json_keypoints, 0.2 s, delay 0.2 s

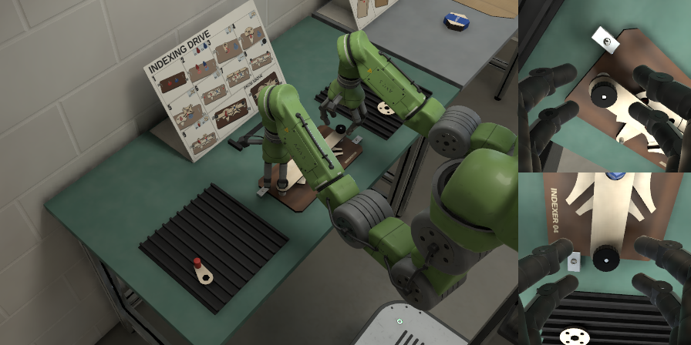R 527 -170 87, 1 -1 -100, 99 13 1, 50, tips 18 -33 146, 18 32 147, -18 33 147, -18 -33 147. L 547 93 86, 2 -1 -100, 62 -78 2, 45, tips 19 30 147, 18 -31 147, -18 -31 147, -18 31 147. Base. Camera 27 742 1114, 42 -47 -78, -75 -66 0
{"right": {"points": [526.0, -168.7, 207.2, 492.9, -174.1, 86.9, 562.0, -165.2, 87.6], "thumb": [18.2, -33.2, 146.5], "index": [18.4, 32.5, 146.8], "middle": [-18.4, 32.8, 146.8], "ring": [-18.4, -32.8, 146.6]}, "left": {"points": [544.6, 93.7, 206.0, 567.2, 67.6, 86.6, 526.6, 118.5, 85.5], "thumb": [18.5, 30.4, 146.7], "index": [18.4, -30.8, 146.7], "middle": [-18.4, -31.0, 146.7], "ring": [-18.4, 30.6, 146.8]}, "base": [0.0, 0.0, 0.000]}

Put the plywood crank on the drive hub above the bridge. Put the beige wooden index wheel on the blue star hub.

{"right": {"points": [509.0, -272.5, 226.5, 473.8, -277.3, 106.4, 545.3, -268.2, 106.7], "thumb": [18.2, -34.2, 146.5], "index": [18.4, 34.0, 146.8], "middle": [-18.4, 34.3, 146.8], "ring": [-18.4, -34.2, 146.6]}, "left": {"points": [527.8, 129.4, 224.9, 572.1, 127.0, 109.6, 514.3, 136.3, 102.3], "thumb": [18.5, 28.4, 146.6], "index": [18.4, -28.1, 146.5], "middle": [-18.4, -28.3, 146.5], "ring": [-18.4, 28.3, 146.7]}, "base": [0.0, 0.1, 0.000]}
